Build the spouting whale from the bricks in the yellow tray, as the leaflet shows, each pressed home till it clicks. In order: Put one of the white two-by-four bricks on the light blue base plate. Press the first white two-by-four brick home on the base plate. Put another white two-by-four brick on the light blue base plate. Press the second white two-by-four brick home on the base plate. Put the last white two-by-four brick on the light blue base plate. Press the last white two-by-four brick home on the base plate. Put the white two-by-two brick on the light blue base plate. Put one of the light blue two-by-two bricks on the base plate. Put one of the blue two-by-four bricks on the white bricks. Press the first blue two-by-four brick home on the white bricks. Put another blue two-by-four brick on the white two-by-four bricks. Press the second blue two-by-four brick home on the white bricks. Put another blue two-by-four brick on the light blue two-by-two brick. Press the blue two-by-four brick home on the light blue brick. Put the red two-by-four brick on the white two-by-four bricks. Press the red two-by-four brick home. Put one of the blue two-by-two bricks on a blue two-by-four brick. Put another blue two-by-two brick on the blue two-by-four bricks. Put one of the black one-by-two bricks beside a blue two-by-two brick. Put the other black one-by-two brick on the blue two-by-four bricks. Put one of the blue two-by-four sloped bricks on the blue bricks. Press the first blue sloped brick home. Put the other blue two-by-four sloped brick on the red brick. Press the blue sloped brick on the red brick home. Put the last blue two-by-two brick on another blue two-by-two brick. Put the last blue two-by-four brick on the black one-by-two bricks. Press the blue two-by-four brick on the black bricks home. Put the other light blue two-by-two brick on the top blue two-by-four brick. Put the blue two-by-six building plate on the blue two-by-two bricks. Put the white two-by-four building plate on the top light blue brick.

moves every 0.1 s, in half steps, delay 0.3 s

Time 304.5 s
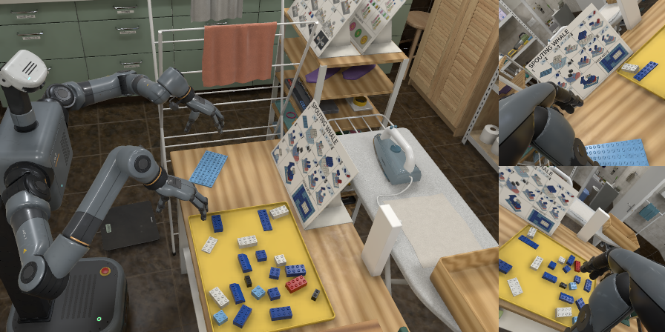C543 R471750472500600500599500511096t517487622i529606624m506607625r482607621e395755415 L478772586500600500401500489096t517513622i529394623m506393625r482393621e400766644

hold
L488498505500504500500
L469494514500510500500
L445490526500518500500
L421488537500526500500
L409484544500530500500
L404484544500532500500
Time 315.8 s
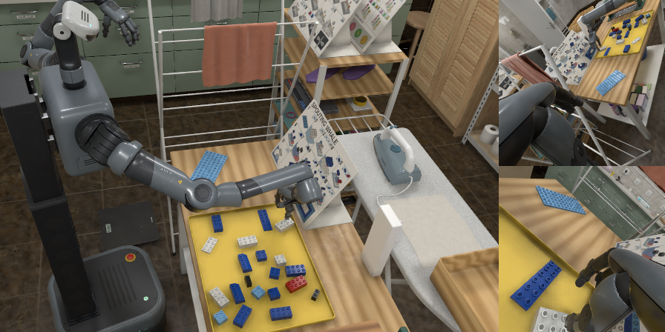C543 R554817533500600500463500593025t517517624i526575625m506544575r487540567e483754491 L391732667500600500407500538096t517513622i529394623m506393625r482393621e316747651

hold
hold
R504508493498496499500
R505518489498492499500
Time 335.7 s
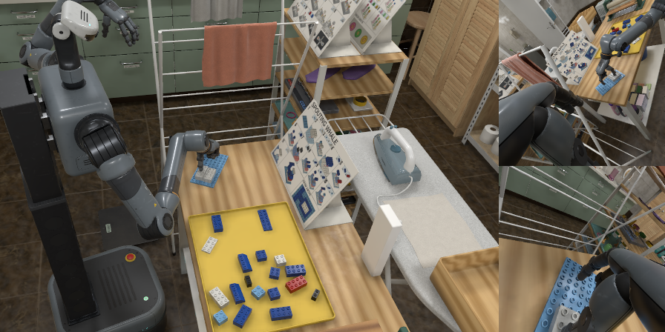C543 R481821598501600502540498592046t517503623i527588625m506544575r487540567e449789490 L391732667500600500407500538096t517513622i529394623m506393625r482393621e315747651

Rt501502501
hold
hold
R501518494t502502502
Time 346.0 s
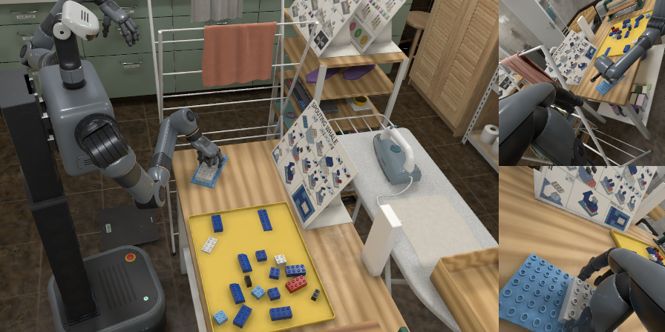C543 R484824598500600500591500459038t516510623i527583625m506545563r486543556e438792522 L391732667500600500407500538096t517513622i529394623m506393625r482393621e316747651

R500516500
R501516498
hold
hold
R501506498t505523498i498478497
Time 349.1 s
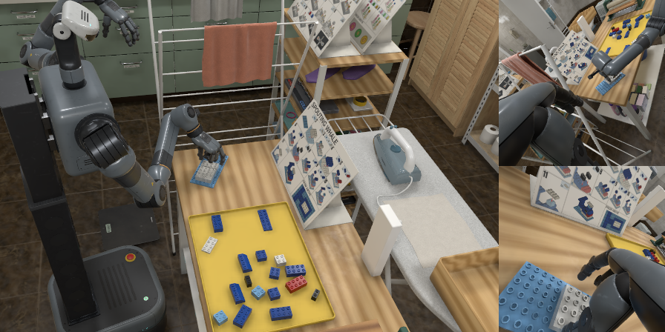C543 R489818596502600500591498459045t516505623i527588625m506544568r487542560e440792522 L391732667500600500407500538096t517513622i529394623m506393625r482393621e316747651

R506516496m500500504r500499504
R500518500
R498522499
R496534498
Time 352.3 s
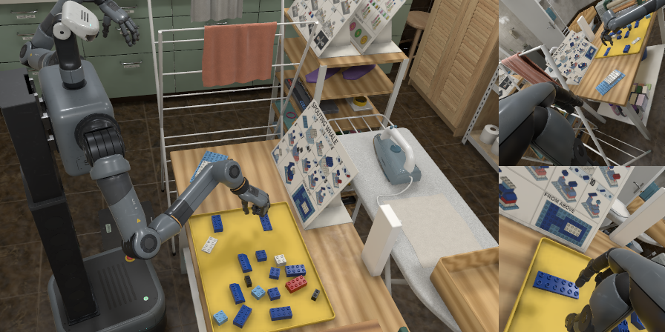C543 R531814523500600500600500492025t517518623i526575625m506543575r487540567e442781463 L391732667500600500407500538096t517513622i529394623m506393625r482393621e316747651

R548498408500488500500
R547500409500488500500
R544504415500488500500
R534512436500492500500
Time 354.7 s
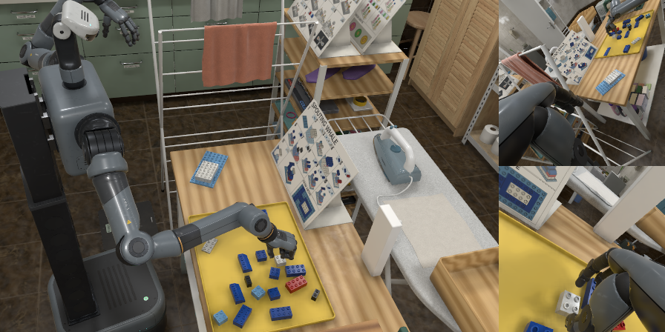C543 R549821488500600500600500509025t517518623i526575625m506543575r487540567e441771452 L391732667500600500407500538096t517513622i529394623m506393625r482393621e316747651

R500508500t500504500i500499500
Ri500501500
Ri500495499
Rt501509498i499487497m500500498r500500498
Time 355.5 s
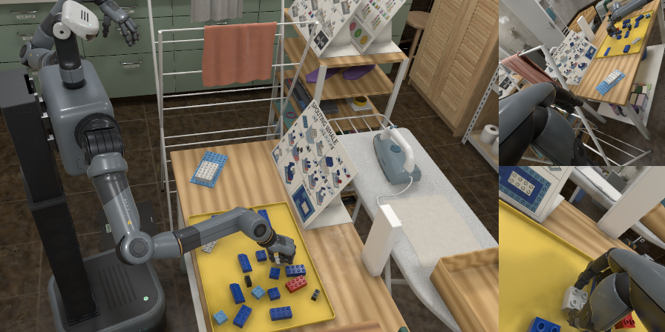C543 R549825488500600500600500509014t517524623i525567625m506544574r487540566e441772453 L391732667500600500407500538096t517513622i529394623m506393625r482393621e315747651

R481456533499480502500m500500497r500500497
R467462562500462500500m500500497r500500497
R458478580500450500500
R453492586500446500500m500500497r500501497
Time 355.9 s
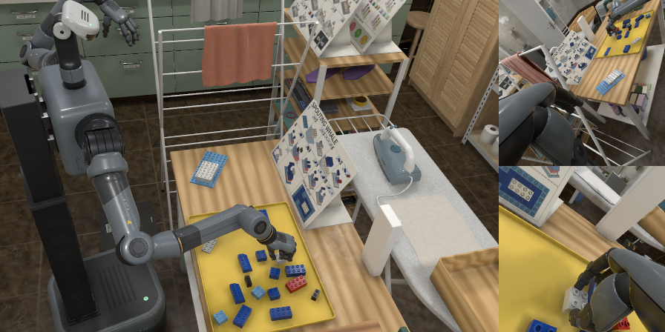C543 R548819490500600500599500512013t515526623i525567625m506544570r487540562e441769450 L392732667500600500407500538096t517513622i529394623m506393625r482393621e316747651

R454498589502446501500
R455498587502446501500
R454498589502444501500t505519495m500501498r500501499
R454500589502444501500
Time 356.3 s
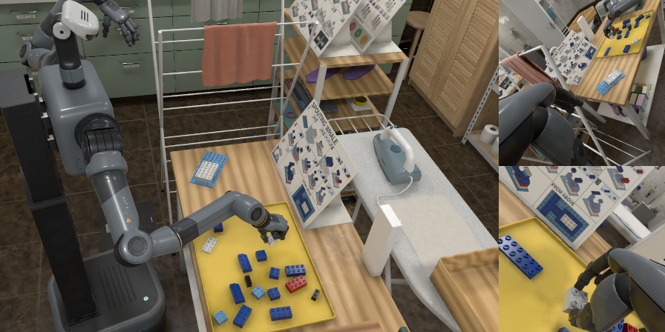C543 R539815507501600499588500548013t515526623i525567625m506544566r487541558e442765447 L391732667500600500407500538096t517513622i529394623m506393625r482393621e316747651

R454500589502446501500
R454498589502444501500
R454498589502444501500
R454498589500446500500
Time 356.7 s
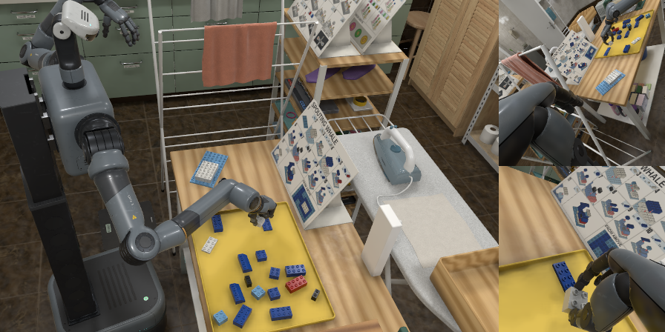C543 R529815527500600500561500579014t516525623i525567625m506545564r487542557e448763449 L391732667500600500407500538096t517513622i529394623m506393625r482393621e316747651

R454498589500446500500
R454498589501444503500
R454498589501444503500
R455498587502446501500
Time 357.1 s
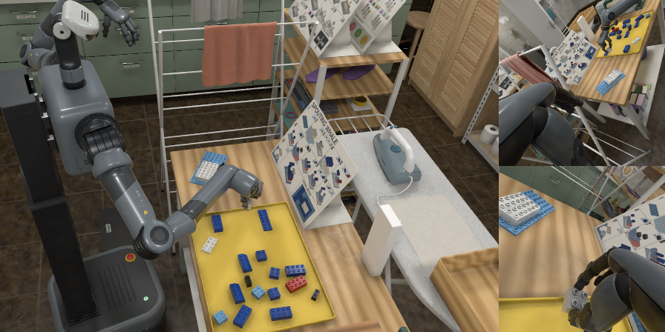C543 R519815546501600500523500597014t516525623i525567625m506545564r487542557e458764457 L392732667500600500407500538096t517513622i529394623m506393625r482393621e316747651

R455498587502446501500
R455498587500446500500
R454498589500446500500
R452498588502446501500
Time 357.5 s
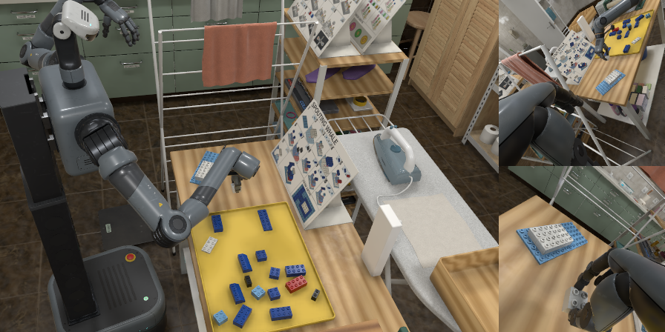C543 R507814568500600500475500597014t516525623i525567625m506545564r487542557e468766472 L392732667500600500407500538096t517513622i529394623m506393625r482393621e316747651

R453498586502446501500
R455498587500448500500
R455500587501448498500
R455504582501450498500
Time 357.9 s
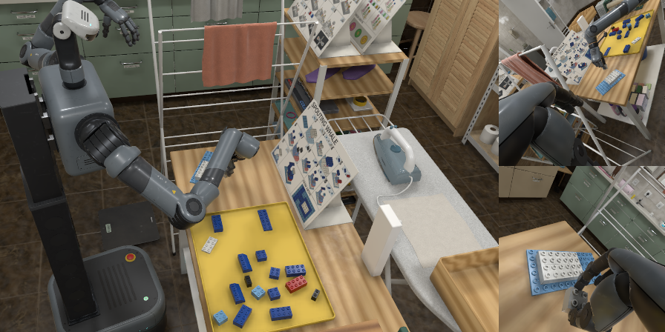C543 R497814588499600500438500578014t516525623i525567625m506545564r487542557e475767492 L392732667500600500407500538096t517513622i529394623m506393625r482393621e316747651

R464510563500460500500
R478516540500474500500
R490512520502488501500
hold
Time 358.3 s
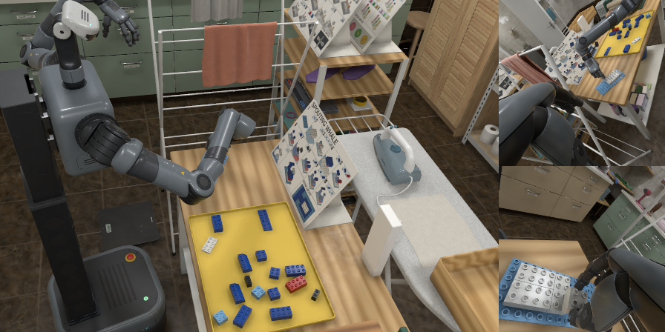C543 R488816605500600500414500551014t516525623i525567625m506545564r487542557e478764515 L391732667500600500407500538096t517513622i529394623m506393625r482393621e315747651

hold
hold
hold
hold
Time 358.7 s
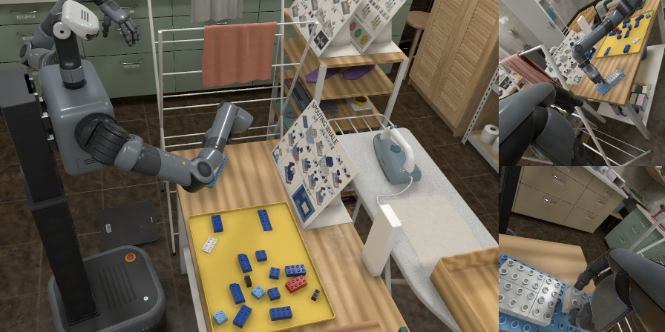C543 R487817608499600501411499546014t516525623i525567625m506545564r487542557e477764519 L391732667500600500407500538096t517513622i529394623m506393625r482393621e315747651

hold
R503498499
hold
R500500500
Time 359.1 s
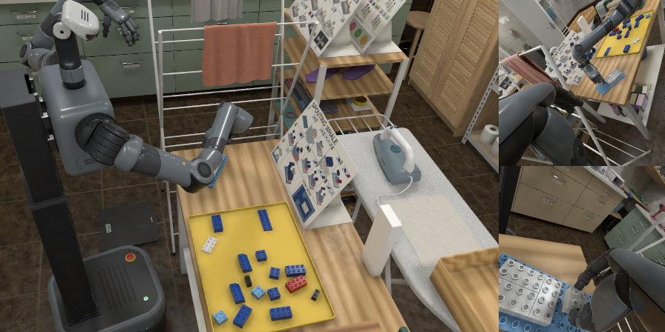C543 R487817608499600501411499546014t516525623i525567625m506545564r487542557e477764518 L391732667500600500407500538096t517513622i529394623m506393625r482393621e316747651

Rt505519495r500501499
hold
R500502500498502499500
R498508499498506499500
R499514497498506499500
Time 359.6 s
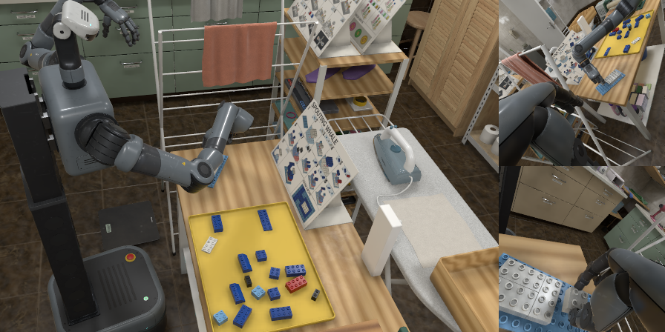C543 R487817608499600501411499546014t516525623i525567625m506545564r486543556e477764519 L391732667500600500407500538096t517513622i529394623m506393625r482393621e316747651

R499520497
R499520497
R498518495
R498514495
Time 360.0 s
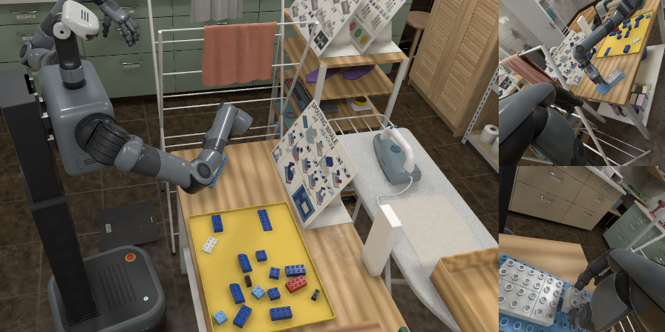C543 R487819608500600499413500549014t517525623i525567625m506545564r486543556e476765518 L391732667500600500407500538096t517513622i529394623m506393625r482393621e316747651

R499510497
R500508500
R500508500
R500510500
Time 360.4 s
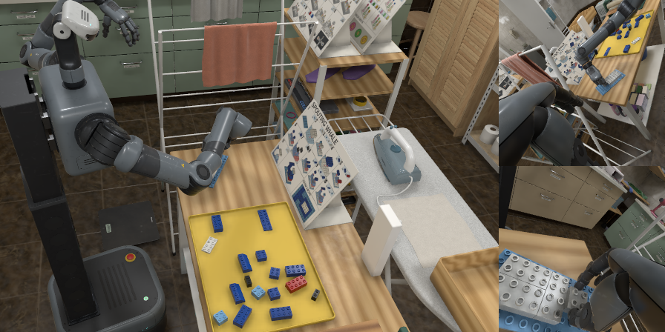C543 R486823607500600499413500549014t517525623i525567625m506545564r486543556e476766518 L391732667500600500407500538096t517513622i529394623m506393625r482393621e315747651

R500512500
R500512500
R500512500
hold
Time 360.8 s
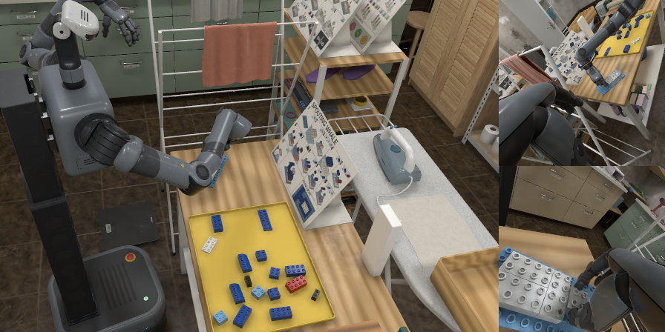C543 R486824607500600499413500549014t517525623i525566625m506545564r486543556e475766518 L391732667500600500407500538096t517513622i529394623m506393625r482393621e316747651

hold
hold
R498512499t505528491i498473489r500500501
R500516500t505530490i498471488
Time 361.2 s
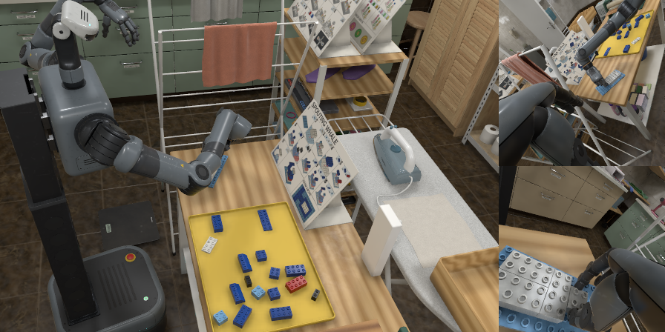C543 R486824607500600499413500549014t517525623i525566625m506545564r486543556e475767518 L391732667500600500407500538096t517513622i529394623m506393625r482393621e316747651

R500520500t505530489i498471487
R500524500
Rt503529489
Rt503530490
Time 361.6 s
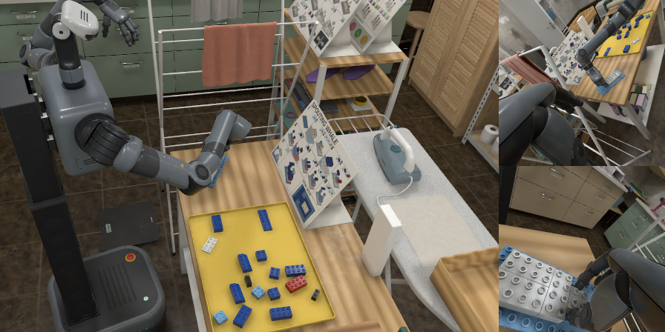C543 R486825607500600500413500549013t517525623i525566624m506545564r486543557e475767519 L391732667500600500407500538096t517513622i529394623m506393625r482393621e316747651

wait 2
R503512499t503523493i498479492
R503502499t501508498i499493498
R502500501t500499500i500501500
R500496500500500500500
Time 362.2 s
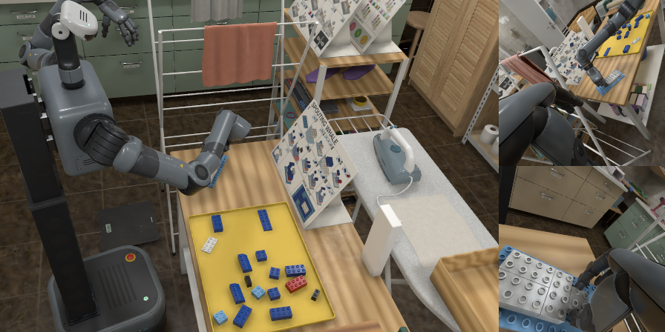C543 R486825607500600499413500549014t515525623i525565624m506545564r486543557e475767518 L391732667500600500407500538096t517513622i529394623m506393625r482393621e315747651

R501476498t500499500
R502458492500504500500t500499500i500501500
R508458462500524500500t500495500i500504500m500500501
R513470428500546500500t501494500i501508500m500499505r500498504 L501500498
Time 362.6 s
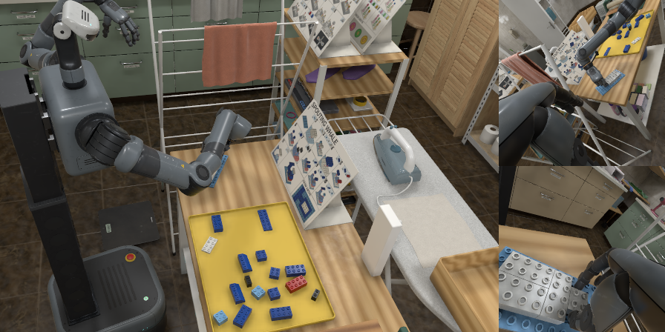C543 R486823607500600499413500549017t515522623i525567624m506545564r486543557e476767518 L392732667500600500407500538096t517513622i529394623m506393625r482393621e315747651

R516484410500554500500t501496500i500506500m500500506r500497507
R517494408500556500500m500500506r500498507
R515498411500556500500t501500501i500501501m500500506r500499505
R514500413500554500500r500500503
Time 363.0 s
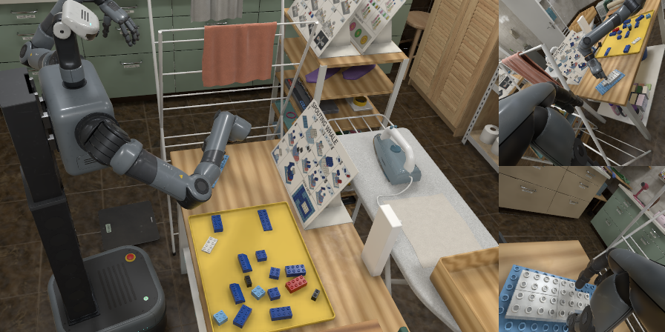C543 R489816594501600499430501572025t516517623i526574624m506544568r487541561e475769497 L392732667500600500407500538096t517513622i529394623m506393625r482393621e315747651

R514500413500554500500m500500503
R514500413499556502500t500501500r500500501
R513500411499556502500 L498500499
R513500411500554500500
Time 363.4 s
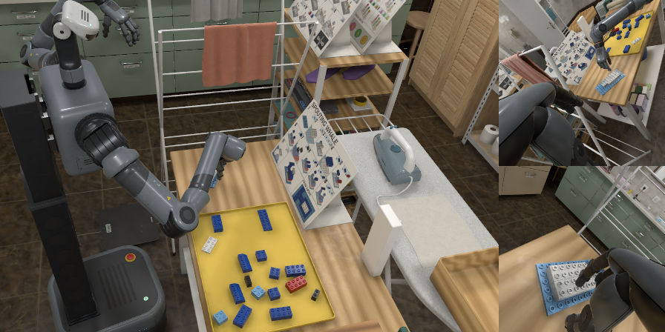C543 R492815572500600499472501596026t517517624i526575625m506544574r487540566e465769472 L392732667500600500407500538096t517513622i529394623m506393625r482393621e316747651

R512500412500554500500
R512500412500556500500
R510500411498556499500
R510500411498556499500
